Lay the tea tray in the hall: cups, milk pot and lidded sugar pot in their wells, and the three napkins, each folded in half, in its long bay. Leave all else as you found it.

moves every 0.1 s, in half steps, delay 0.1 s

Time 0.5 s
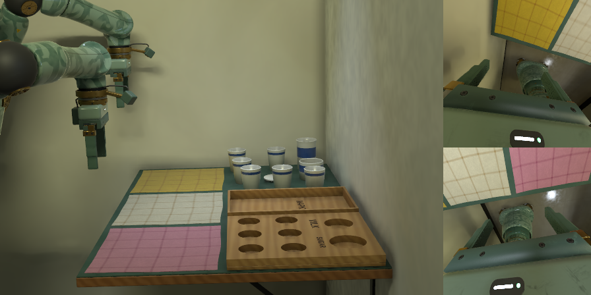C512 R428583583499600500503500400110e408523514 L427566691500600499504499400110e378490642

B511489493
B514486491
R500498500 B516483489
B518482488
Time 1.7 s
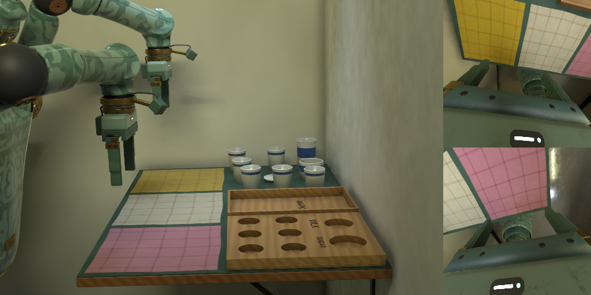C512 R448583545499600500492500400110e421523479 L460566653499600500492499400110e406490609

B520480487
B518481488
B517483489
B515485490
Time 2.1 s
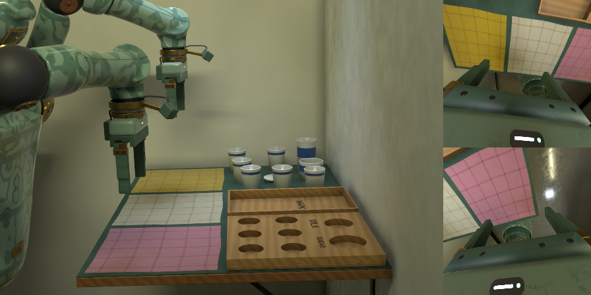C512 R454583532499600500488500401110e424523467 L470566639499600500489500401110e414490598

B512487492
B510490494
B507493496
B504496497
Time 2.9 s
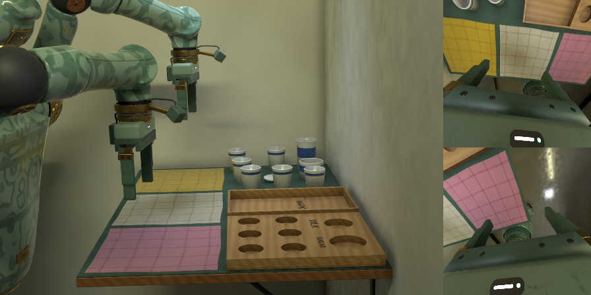C512 R458583524499600500486500401110e426523459 L476566631499600500486499401110e419490591

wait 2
L502500504499496498500
L508500507496490497500e512506501
L516500514494482496500e523512502
L527502523490474494500e536520505
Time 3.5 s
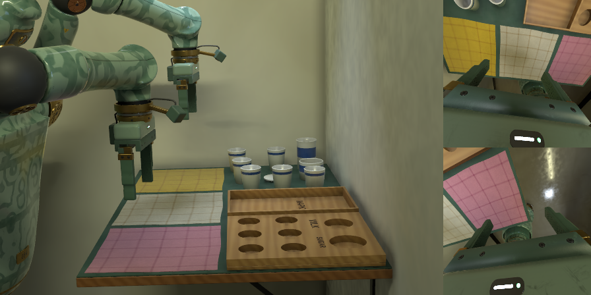C512 R458583524499600500486500401110e426523459 L477566632501600498492498400110e422491591

L536502532488466490500e546526507
L545500542489460487500e555534507
L552496552492458484500e559542507
L559492560494458478500e562552508
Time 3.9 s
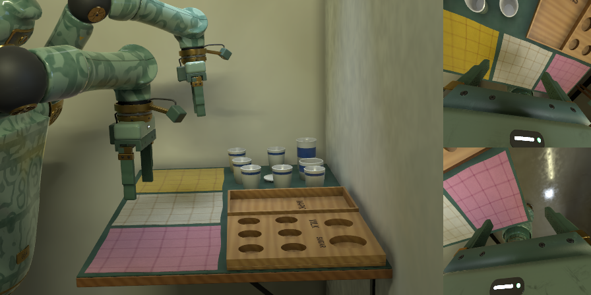C512 R458583524499600500486500401110e426523459 L486566640509599491518490402110e433498593

L565484564497460475500e563562507
L569478564500464473500e564570509
L573472562505470473500e563578509
L575468552510478471500e558584509
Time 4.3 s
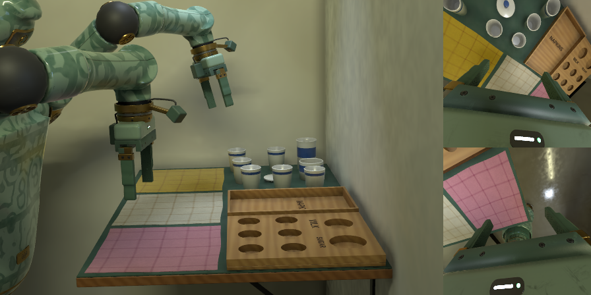C512 R458583524499600500486500401110e426523459 L500563653529596495543483411110e447513595

L575468535514488473500e551590504
L573472513517498476500e542592504
L573480493517506480500e536594505
L568490475518512487500e528592506
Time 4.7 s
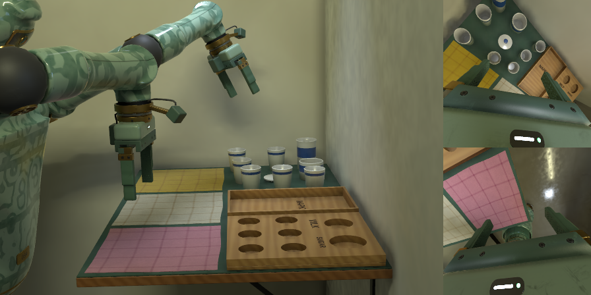C512 R458583524499600500486500401110e426523459 L515557660543590506546483413110e454527596

L563506460518518491500e520588504
L553516449515522495500e513578505
L541524447513522500500e509570505
L533530448511520504500e504558505
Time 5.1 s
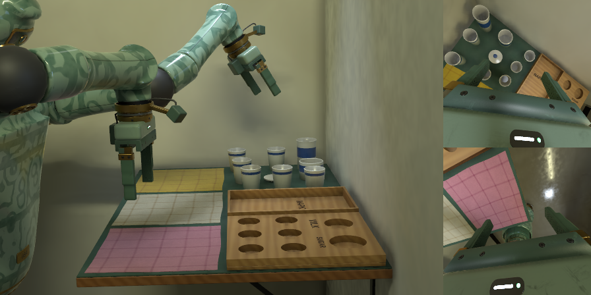C512 R458583524499600500486500401110e426523459 L529559651550586512532494406110e459549598

L525530455508518503500e502546504
L515524466505514502500e501534502
L506514481e501518502
L501506493500502500500e503504501
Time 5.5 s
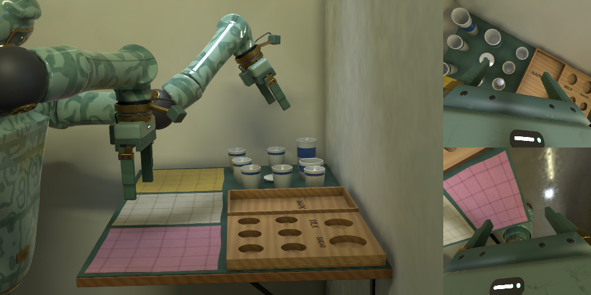C512 R458583524499600500486500401110e426523459 L534565642549586511522500402110e460557598

Le501500502
hold
L498496501500500500500
hold
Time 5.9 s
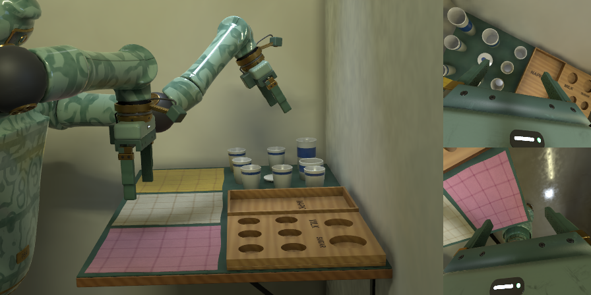C512 R458583524499600500486500401110e426523459 L534565641549586511521500402110e459557598

L500494504
L503484514499496494500
L506466526500492487500e508504521
L510446538500488478500e510508535
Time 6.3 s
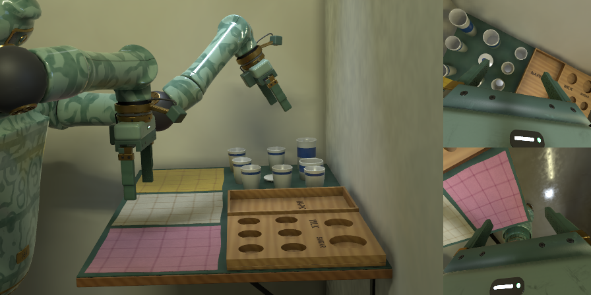C512 R458583524499600500486500401110e426523459 L535564643550586511522500403110e460557599

L512430548502486472500e510508544
L510412553501486466500e511506555
L508402552504488462500e512510565
L507392546507490459500e507512574
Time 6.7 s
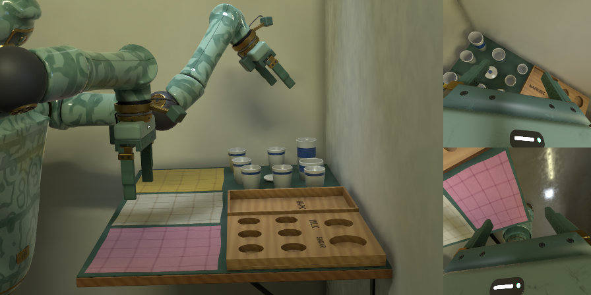C512 R458583524499600500486500401110e426523459 L537549652565574518531495405110e462558609

L504390531507496459500e505512582
L499396512508502462500e499514589
L497416490511508468500e493516595
L498442470513514476500e486516598
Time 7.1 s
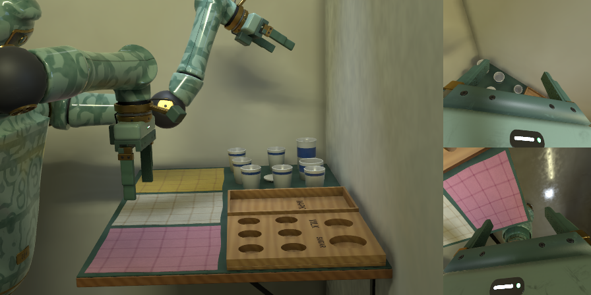C512 R458583524499600500486500401110e426523459 L538524659584549524533491406110e463561631

L499478453512518488500e478514600
L501522444512522501500e471512601
L500566442509522513500e464512600
L494606452503520525500e460510595
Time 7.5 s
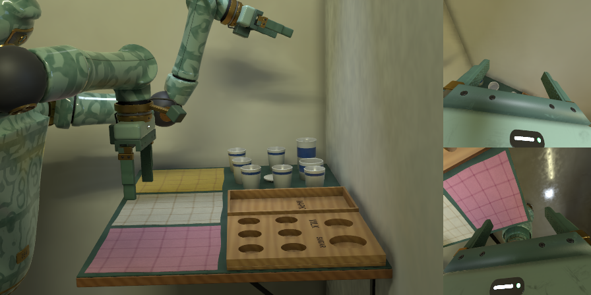C512 R458583524499600500486500401110e426523459 L538521650589542519522497402110e459563647

L484636463500516536500e455506589
L469658482498512546500e451502582
L454668498493506550500e449500574
L441666511490498552500e449498565
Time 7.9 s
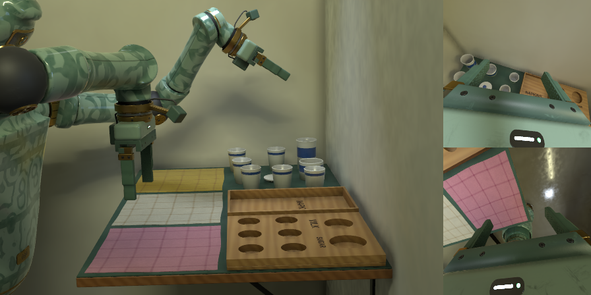C512 R458583524499600500486500401110e426523459 L534553643575566510511503401110e447564670

L430654521490494552500e453496554
L427634524492492546500e456496546
L430610525493490539500e464494535
L440584523492490533500e471496527
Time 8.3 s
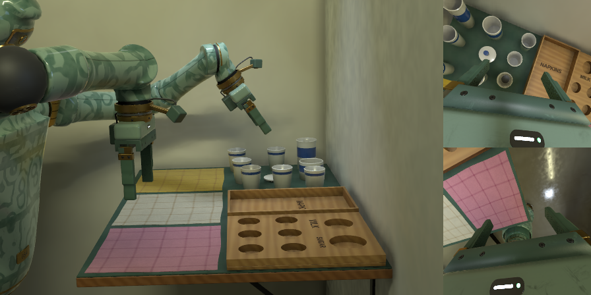C512 R458583524499600500486500401110e426523459 L519584647548587508516501401110e437564680

L455556518494492525500e482496518
L473530509498494514500
L488510503
hold
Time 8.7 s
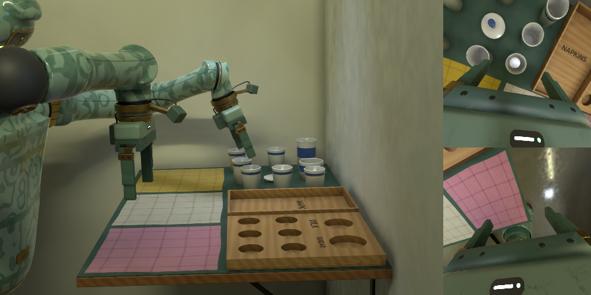C512 R458583524499600500486500401110e426523459 L511595650534594507521500402110e434563683

hold
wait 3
L498496501
hold
hold
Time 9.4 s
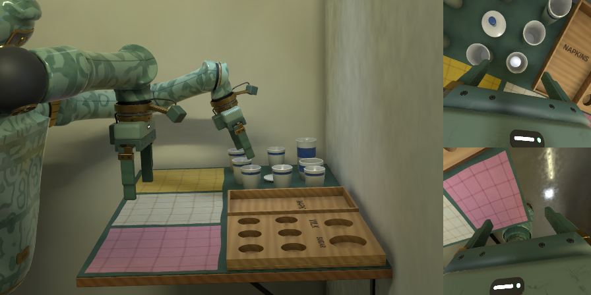C512 R458583524499600500486500401110e426523459 L511595650534594507521500402110e434563683

hold
L500504500500500500497
L502510499
L506520499500500500497
L510526502
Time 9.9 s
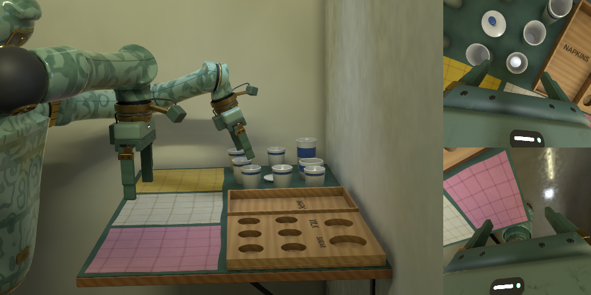C512 R458583524499600500486500401110e426523459 L511596650534594507521500402107e434564683

L511532504500500500497
L511536504
L511536504500500500497
L510536502
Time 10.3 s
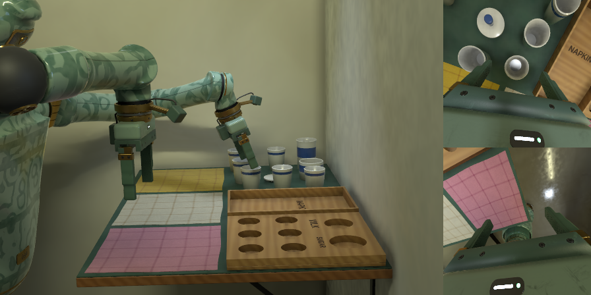C512 R458583524499600500486500401110e426523459 L514604651533594507521500402098e435568682

L512532501500500500497
L510528502
L505520502500500500497
L503514501
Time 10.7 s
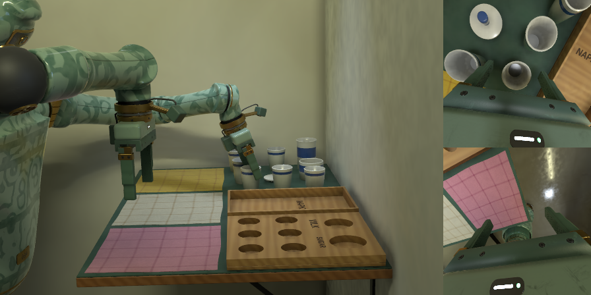C512 R458583524499600500486500401110e426523459 L516611651533594507521500402095e435570680

L502506499499500498497
hold
L498498501500500500497
hold
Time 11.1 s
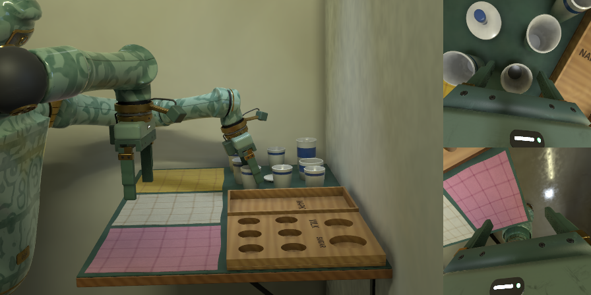C512 R458583524499600500486500401110e426523459 L517613651533594507521500402086e435571680

L499498498500500500497
L499498498
L498498501500500500497
L498498501
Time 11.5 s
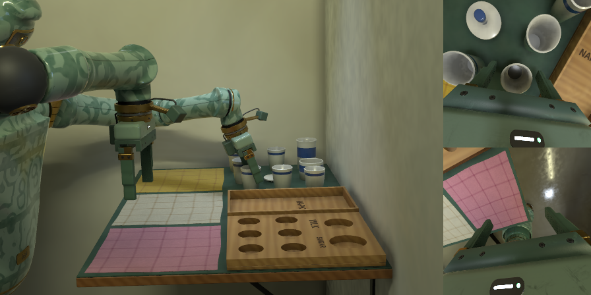C512 R458583524499600500486500401110e426523459 L517613651533594507521500402080e435571680

L500498500500500500497
hold
L498498501500500500497
hold
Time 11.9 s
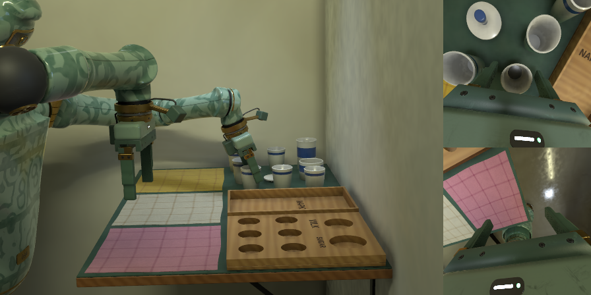C512 R458583524499600500486500401110e426523459 L517613651533594507521500402074e435571680

L497498499500500500497
L499500498
L500500500500500500497
hold
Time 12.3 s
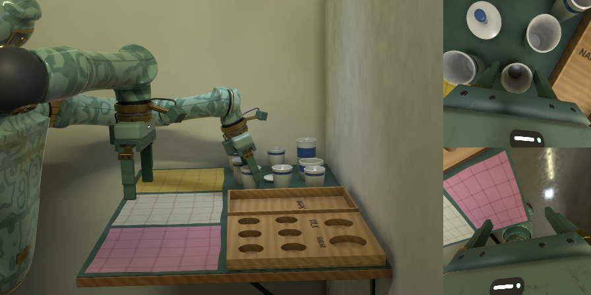C512 R458583524499600500486500401110e426523459 L517613651533594507521500402071e435571680

L498498501500500500497
hold
L499498498500500500497
hold
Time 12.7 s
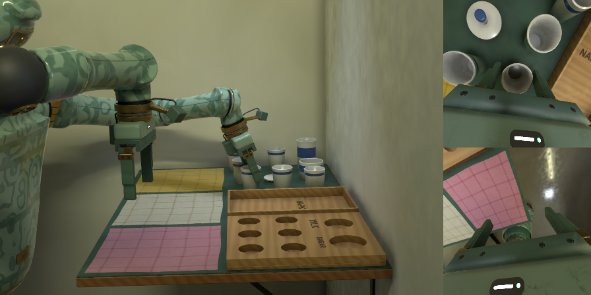C512 R458583524499600500486500401110e426523459 L517613651533594507521500402062e435571680

L500498500500500500497
hold
L498498501499500498497
hold
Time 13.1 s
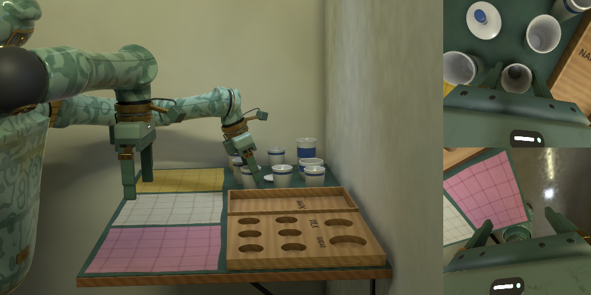C512 R458583524499600500486500401110e426523459 L517613651533594507521500402059e435571680

L498500501500502500497
hold
L499500498500500500497
hold
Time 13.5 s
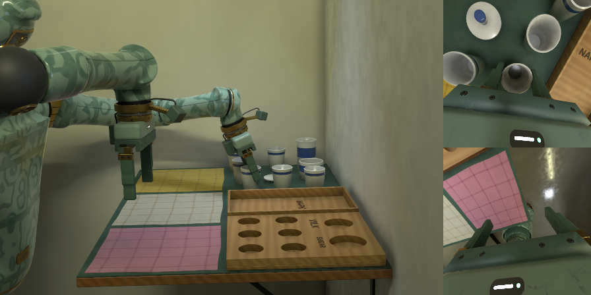C512 R458583524499600500486500401110e426523459 L517613651533594507521500402053e435571680

L500500500500500500497
L500500500500500500497
L500500500500500500497
L500500500500500500497
L500500500500500500497
L500496500500500500497
L500488500500500500497
L498472501500500500497
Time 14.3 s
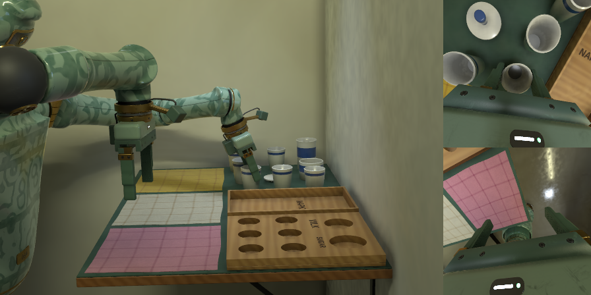C512 R458583524499600500486500401110e426523459 L517612651533594507521500402053e435571680

L497456499499502498497
L499446489499504498497
L504442471500508500497
L509452446500512500497
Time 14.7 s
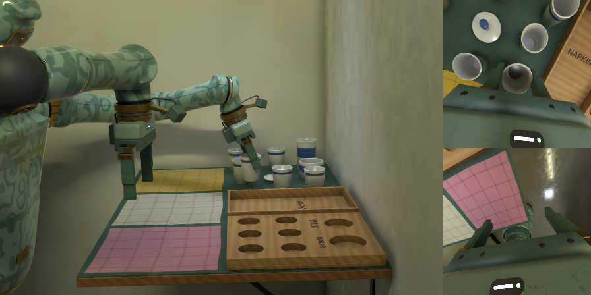C512 R458583524499600500486500401110e426523459 L517603650534594506518500402053e436568680

L514470424500514500497
L517484412500516500497
L519494406502518499497
L519498406502520499497
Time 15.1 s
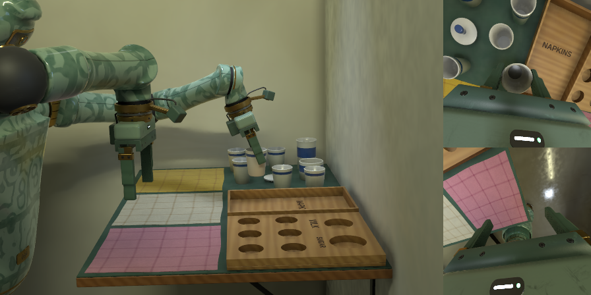C512 R458583524499600500486500401110e426523459 L521597633534594502507500400053e444566672

L518498404500522500497
L516498405500522500500
L516498405499522498500
L516498405499522498500
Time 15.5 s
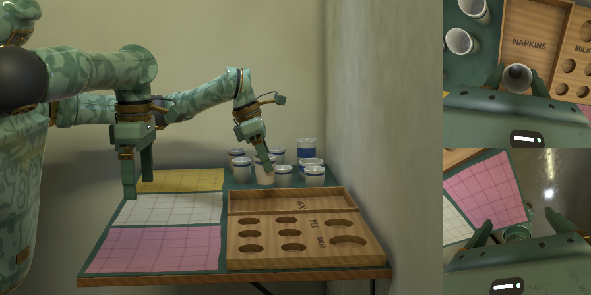C512 R458583524499600500486500401110e426523459 L525597612533594497491500400053e453567660

L516498405499522498500
L516498405499520498500
L517498407499518498500
L517500412499516498497
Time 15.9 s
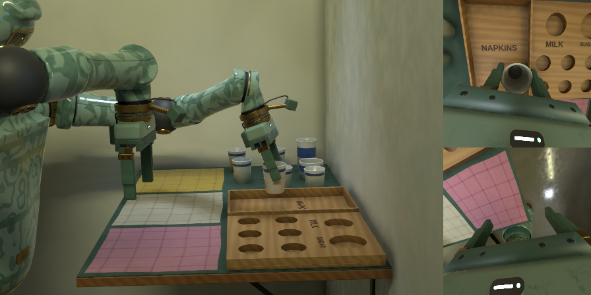C512 R458583524499600500486500401110e426523459 L529597589533594491474500404053e460566641

L516504419500512500497
L513510431500510500497
L509518446501506497497
L505522464
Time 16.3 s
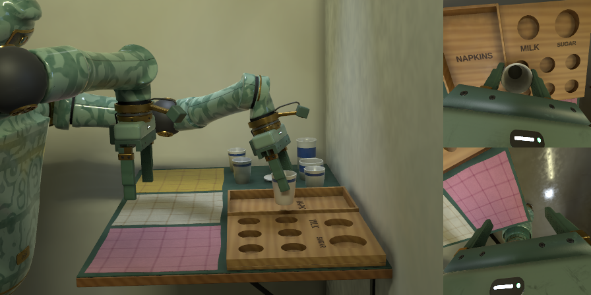C512 R458583524499600500486500401110e426523459 L532599575532594489467500406053e462565629

L503520483499500498497
L500512496498500501497
L500504500
L498500501
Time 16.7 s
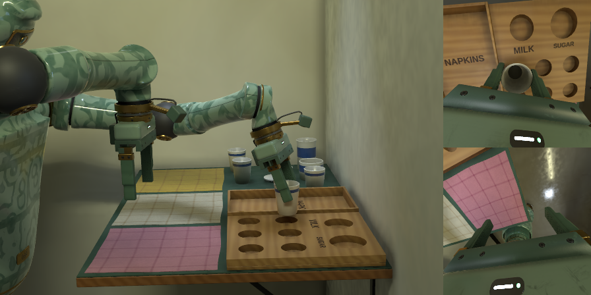C512 R458583524499600500486500401110e426523459 L533603571532594488466500406053e462567624

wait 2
L498498501500500500497
L498498501500500500497
L498498501500500500497
L498498501499500498497
L498498501499500498497
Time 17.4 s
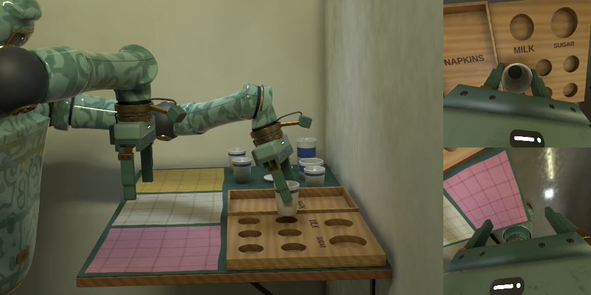C512 R458583524499600500486500401110e426523459 L533603572532594488466500406053e462567624

L498498501500500500497
L498498501500500500497
L499498498500500500497
L497504499500500500497
